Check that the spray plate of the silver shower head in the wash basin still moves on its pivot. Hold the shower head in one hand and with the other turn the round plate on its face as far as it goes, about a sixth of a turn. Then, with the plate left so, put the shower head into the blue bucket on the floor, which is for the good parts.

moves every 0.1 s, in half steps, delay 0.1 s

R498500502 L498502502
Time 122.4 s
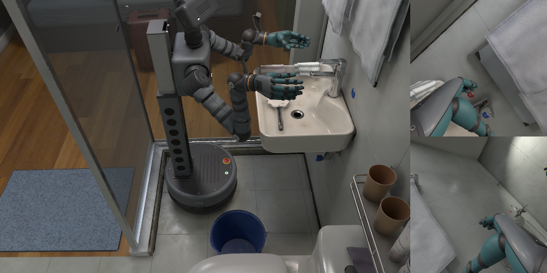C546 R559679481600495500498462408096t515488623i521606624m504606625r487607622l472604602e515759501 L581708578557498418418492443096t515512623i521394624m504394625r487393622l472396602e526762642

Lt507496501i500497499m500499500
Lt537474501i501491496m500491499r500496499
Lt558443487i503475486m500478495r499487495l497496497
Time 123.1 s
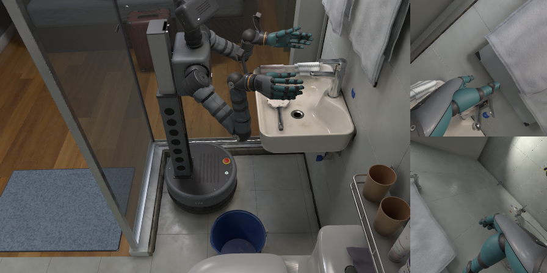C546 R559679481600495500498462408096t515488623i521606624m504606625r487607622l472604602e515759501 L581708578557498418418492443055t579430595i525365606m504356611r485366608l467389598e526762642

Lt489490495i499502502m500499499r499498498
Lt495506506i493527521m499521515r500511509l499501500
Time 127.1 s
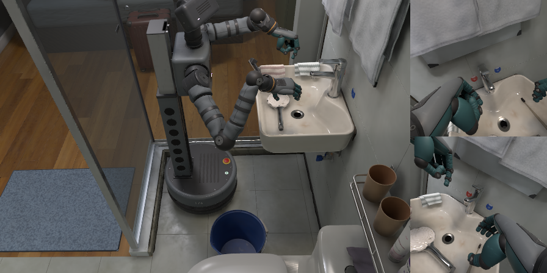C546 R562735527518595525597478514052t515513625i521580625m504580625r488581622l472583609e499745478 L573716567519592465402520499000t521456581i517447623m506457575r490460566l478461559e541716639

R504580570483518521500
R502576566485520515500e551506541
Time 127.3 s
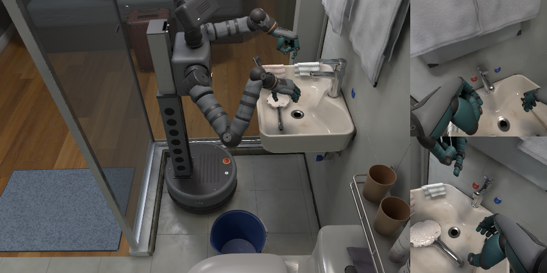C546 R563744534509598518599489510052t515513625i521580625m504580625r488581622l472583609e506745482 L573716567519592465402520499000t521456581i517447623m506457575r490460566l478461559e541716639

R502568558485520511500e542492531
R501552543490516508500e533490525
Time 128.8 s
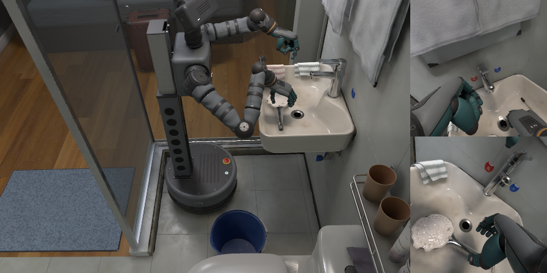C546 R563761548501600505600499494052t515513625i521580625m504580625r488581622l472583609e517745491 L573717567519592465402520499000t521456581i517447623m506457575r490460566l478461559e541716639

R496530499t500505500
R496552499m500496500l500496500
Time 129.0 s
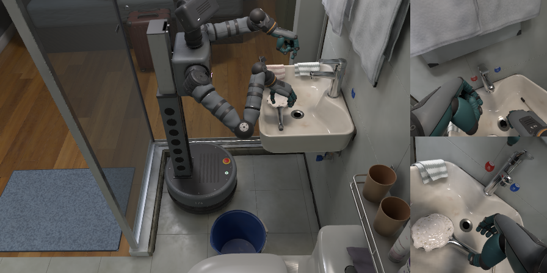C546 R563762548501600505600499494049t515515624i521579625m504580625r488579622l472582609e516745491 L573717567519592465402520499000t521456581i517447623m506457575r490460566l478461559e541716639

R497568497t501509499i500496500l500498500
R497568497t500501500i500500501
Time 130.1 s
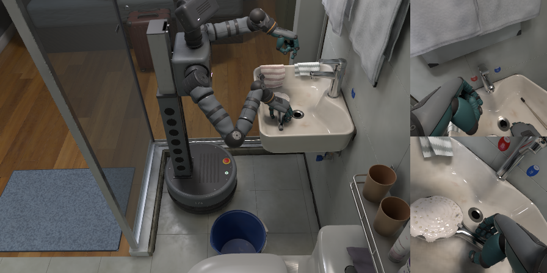C546 R563784547501600505600499494041t515519624i521575625m504575625r488576622l472578609e507754488 L573716567519592465402520499000t521456581i517447623m506457575r490460566l478461559e541716639

Rt502515500i500492501m500501500r500489500l500486500
Rt502520500i501482496m500491500r499488500l500484499
Rt502520500i501482496m500490502r499488499l500484498
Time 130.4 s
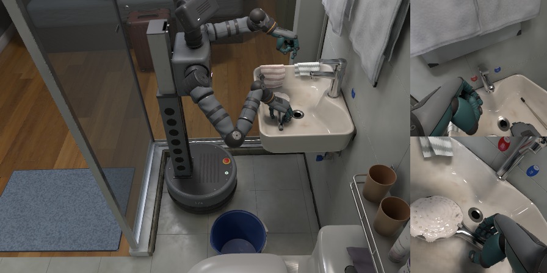C546 R563784547501600505600499494038t515521625i521573626m504575625r488574622l472575610e507754488 L573716567519592465402520499000t521456581i517447623m506457575r490460566l478461559e541716639

Rt501513499i500483494m500491501r500487498l503485496
Rt502523495i500483493r501487497l504486495
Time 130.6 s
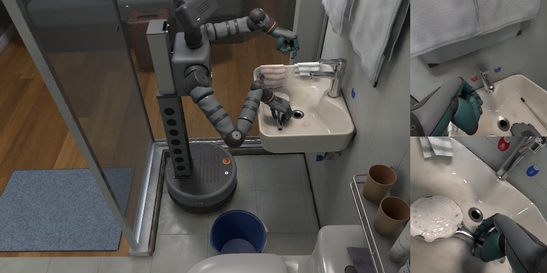C546 R563784547501600505600499494025t516529626i522565625m504571626r487566622l472564609e507754488 L573716567519592465402520499000t521456581i517447623m506457575r490460566l478461559e541716639

R498506502500500502500t502532490i499483494m500497500r501487497l505487494
Rt501535489i499483493m500497500r502486495l505488493
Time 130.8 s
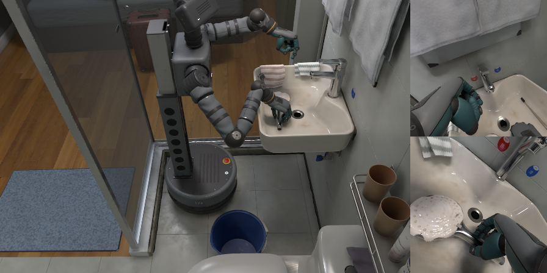C546 R563784547501600505600499494022t517528627i523563624m504565627r487560621l474554606e507754488 L573716567519592465402520499000t521456581i517447623m506457575r490460566l478461559e541716639

Rt498535489r502485494l505488493
Rt495536488i497483493m500497500r503486493l505489492
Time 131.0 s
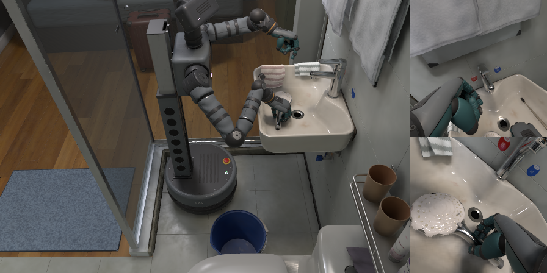C546 R563784547500600505600500494021t519527627i525563624m504564627r487557621l476549603e508754489 L573716567519592465402520499000t521456581i517447623m506457575r490460566l478461559e541716639

Rt493537487m500495500l505491491
Rt491537486m500494499l502498496
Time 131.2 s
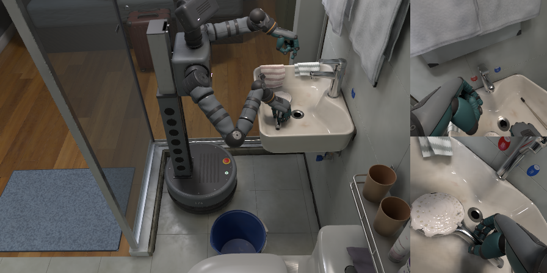C546 R563784547500600505600500494020t519527627i526563624m504562627r487557621l479540598e508754489 L573716567519592465402520499000t521456581i517447623m506457575r490460566l478461559e541716639

hold
Rt489522492l498504503
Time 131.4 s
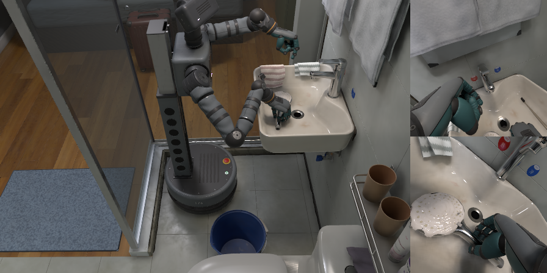C546 R563784547500600505600500494020t519527627i525563624m504561627r488558621l482536594e508754489 L573716567519592465402520499000t521456581i517447623m506457575r490460566l478461559e541716639

R496500501t490529489m500497499
R496490501t490535486
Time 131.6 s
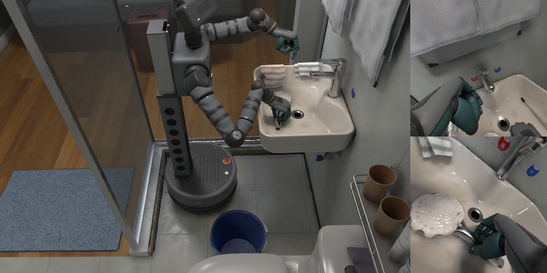C546 R563784547500600505600500494019t518527627i525562624m504560627r489557621l481538594e508754489 L573716567519592465402520499000t521456581i517447623m506457575r490460566l478461559e541716639

R498472502t493544482m500498500r501486493
R500456500t493544481m500496499
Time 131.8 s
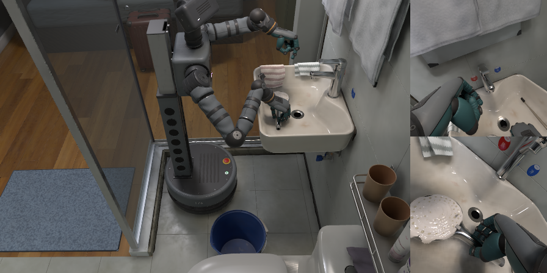C546 R563783547500600505600501494020t516525627i524560623m504559626r489557621l480540596e508754489 L573717567519592465402520499000t521456581i517447623m506457575r490460566l478461559e541716639

R507448495504496501500m500494500r501484493
R515444489509490506500
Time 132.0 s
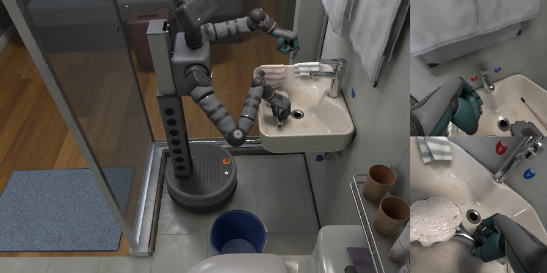C546 R563778547500600505600500494019t513526626i524560623m504559627r489559621l480540596e509752489 L573716567519592465402520499000t521456581i517447623m506457575r490460566l478461559e541716639

R524440483512484509500
R531436478514482511500
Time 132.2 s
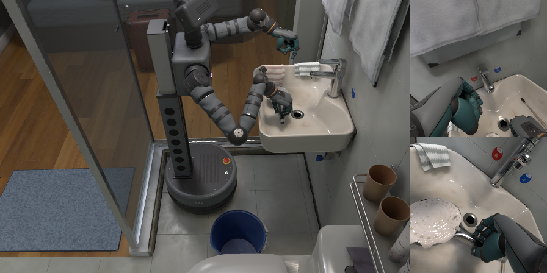C546 R564774546499600506600501496018t512527626i524561623m504559628r488560622l480540596e511749488 L573716567519592465402520499000t521456581i517447623m506457575r490460566l478461559e541716639

R534436475516480512500t493519496e512460490
R534434475518478512500t497529493
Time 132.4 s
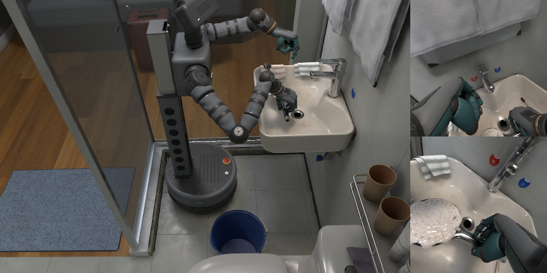C546 R567767544494599511600505503017t512527626i524561623m504559629r488560622l480540596e512746487 L573716567519592465402520499000t521456581i517447623m506457575r490460566l478461559e541716639

R534434475518478512500t499532491
R534436476516478512500t504541487i498487494m500495499
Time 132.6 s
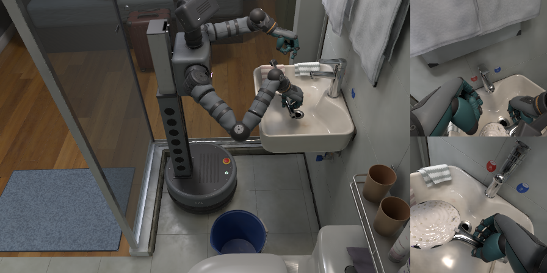C546 R571760541488598516599510511018t509525626i524559623m504557628r489558621l480540595e513741486 L573716567519592465402520499000t521456581i517447623m506457575r490460566l478461559e541716639

R534438476516478512500t506544484m500494499l499502501
R531444478514480511500i497486493m500493498l499503502
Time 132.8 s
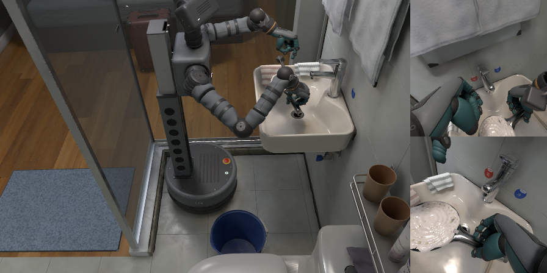C546 R575751538481596522596514522018t509524627i524558622m504556628r489558621l480539595e517738488 L573716567519592465402520499000t521456581i517447623m506457575r490460566l478461559e541716639

R522458484510486508500
R512474490507492504500
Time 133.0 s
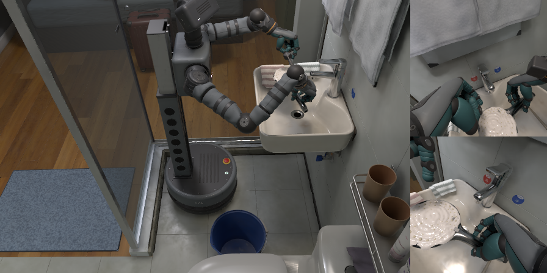C546 R579744536474593526594517531017t511526627i525560623m503556629r489558621l481540595e520734490 L573716567519592465402520499000t521456581i517447623m506457575r490460566l478461559e541716639

R505488495504496501500t500518496l500500501
Rt503528492l500501501
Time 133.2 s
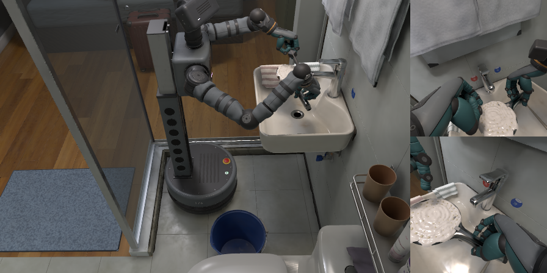C546 R580741534472592528592518535016t511527627i525561623m503556629r489559622l480540595e522732492 L573716567519592465402520499000t521456581i517447623m506457575r490460566l478461559e541716639

Rt506538486l499502502
Rt507543484l499504504
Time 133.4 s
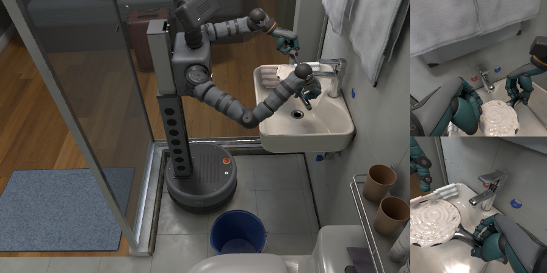C546 R580740534471592528592518536017t511524627i525559622m503554628r489557621l480538594e523731492 L573716567519592465402520499000t521456581i517447623m506457575r490460566l478461559e541716639

Rt506543483l498506505 L498502500
Rt505543482r501486493l496505505 L497506493
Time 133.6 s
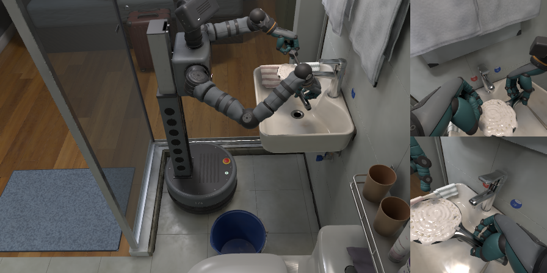C546 R580740534472592528592518535016t513526627i525560623m503555628r489557621l481539595e523731492 L573716567519592465402520499000t521456581i517447623m506457575r490460566l478461559e541716639

L495512483498502500500
L495520466496504499500
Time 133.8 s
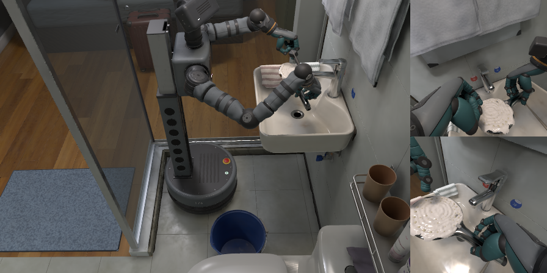C546 R580740534472592528592518535016t514528626i525562623m503555629r489558622l481540596e523731492 L573717566519592465402520499000t521456581i517447623m506457575r490460566l478461559e541716639

L494526452496506499500e503500476
L493530445496506499500e502488482
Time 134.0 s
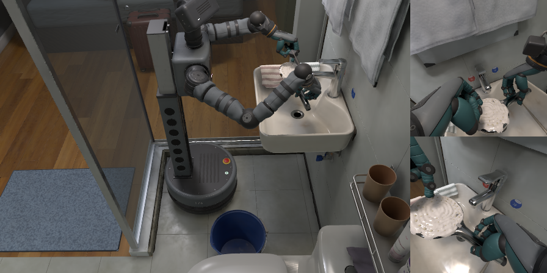C546 R580740534472592528592518535015t514528626i525562623m503555629r489558622l481541596e522731492 L572718564519591463402520500000t521456581i517447623m506457575r490460566l478461559e541717637

L492530443494506499500e501482486
L492530449494504499500e502492482
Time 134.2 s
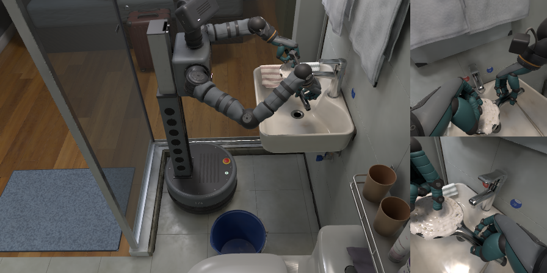C546 R580740534472592528592518535015t515529626i525562623m503556629r489558622l481541596e523731492 L572722556518591462402520502000t521456581i517447623m506457575r490460566l478461559e541716635

L493530458496504499500
L494530472
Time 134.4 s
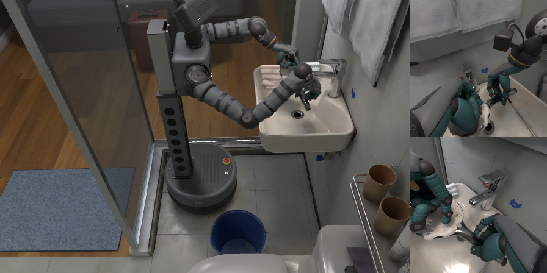C546 R580740534472592528592518535015t515529626i525562623m503556629r489558622l481541596e522731492 L571724551518590460402521503000t521456581i517447623m506457575r490460566l478461559e541715633

L495528487498502500500
L498522498
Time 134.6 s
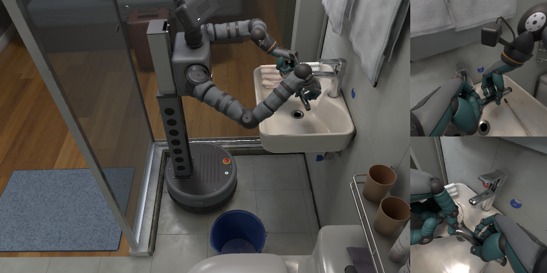C546 R580741534472592528592518535015t515529626i525562623m503556629r489558622l481541596e522731492 L571727547517589459402521504000t521456581i517447623m506457575r490460566l478461559e542716630

L505518503
L513514507
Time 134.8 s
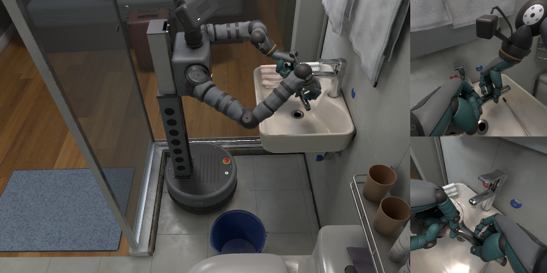C546 R580741534472592528592518535015t515529626i525562623m503556629r489558622l481541596e522731492 L571731546517589458402521505000t521456581i517447623m506457575r490460566l478461559e542718630

L519508508
L521506508i496501499
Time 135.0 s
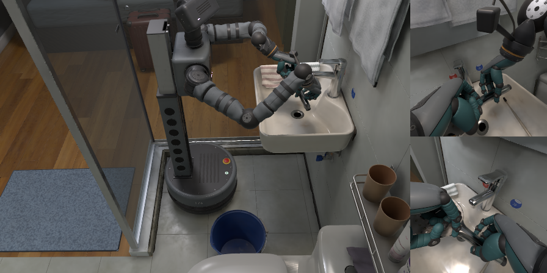C546 R580741534472592528592518535015t515529626i525563623m503556629r489558622l482541596e522731492 L572732546517589458402521505000t521456581i517448623m506457575r490460566l478461559e542719631

Rt498519496l498499499 L522506511
Rt499527493 L521504515i496500499
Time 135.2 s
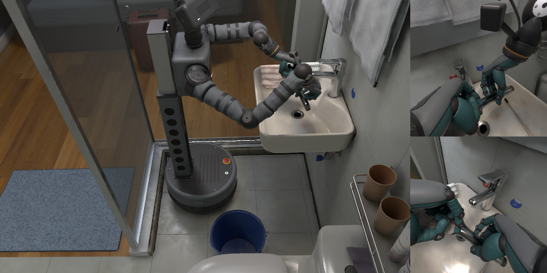C546 R580741534472592527592518535015t515529626i525563623m503556629r489558622l482541596e522731492 L574732547517589458402521505000t521456581i517449622m506457575r490460566l478461559e542720632

Rt499529492l498499499 L521504517i496500499
Rt501535490l498501502 L519502518i496501499
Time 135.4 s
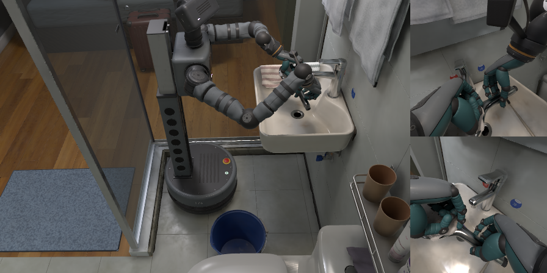C546 R580741534472592527592518535017t514525627i525561623m503554628r489556621l482539594e522731492 L577733548517589458402521505000t521456581i517449622m506457575r490460566l478461559e542720633

Rt502541485l497503504 L515500517i497504498
Rt502544482l497505506 L512498521i497506497
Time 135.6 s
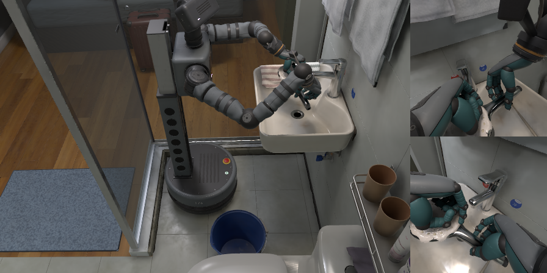C546 R580741534472592528592518535017t514525627i525561623m503554628r489556621l482538593e522731492 L579733550517589458402521505000t521456581i517450621m506457575r490460566l478461559e541721634

L512498523i498507497
L509500524i499508496
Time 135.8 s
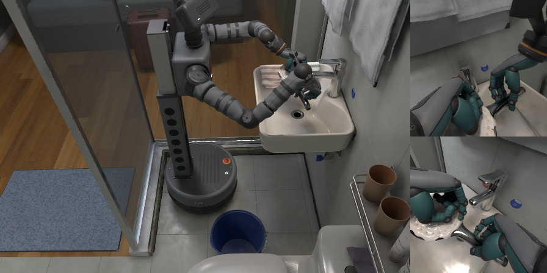C546 R580741534472592528592518535016t514526627i525561623m503554628r489556621l481539594e522731492 L581733551517589458402521505000t521456581i517451621m506457575r490460566l478461559e541721636

Rt498522494l499501501 L507500524i500509496
Rt501532490 L502498519
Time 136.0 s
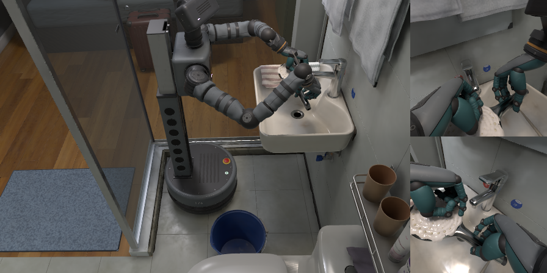C546 R580741534472592527592518536016t514527627i525561623m503555629r489558622l481540596e522731492 L583732554517589458402521505000t521456581i518452621m506457575r490460566l478461559e541721638

Rt503540485 L499496512
R498500498502502502500t505543483 L501490504
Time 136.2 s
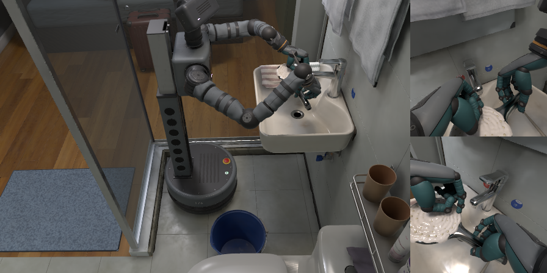C546 R580740535472592527592518536017t513525627i525560623m503555629r489557621l480539594e522731492 L583732556517589458402521505000t521456581i518456619m506457575r490460566l478461559e541721640

Rt505543482l499504503 L500482498i497502498
Rt504543481l499505505 L500474492i496500500
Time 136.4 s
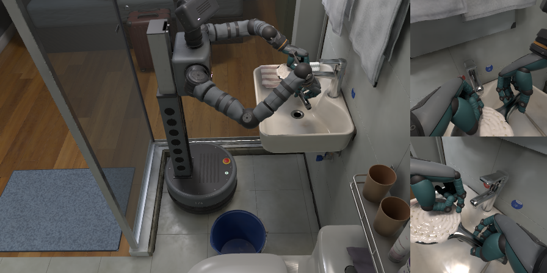C546 R580740535471592527592518536016t513527626i525561623m503555629r489557621l480539594e523731492 L584731557517589458402521505000t521456581i519458618m506457575r490460566l478461559e541721640

L502468490i495494506
L502472492i495492504
